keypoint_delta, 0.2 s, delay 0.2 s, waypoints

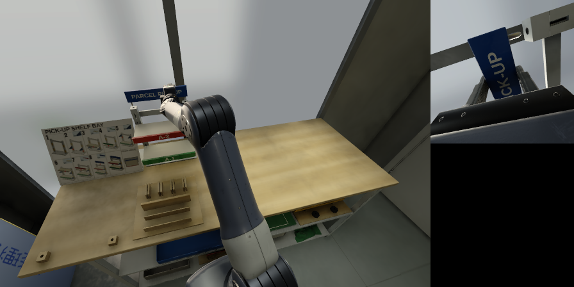R -212 383 787, -22 15 96, 3 99 -14, 55. Base. Camera 783, 0 67 74, 100 0 0

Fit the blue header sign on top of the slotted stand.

R499510500502509499501490501 B500499500
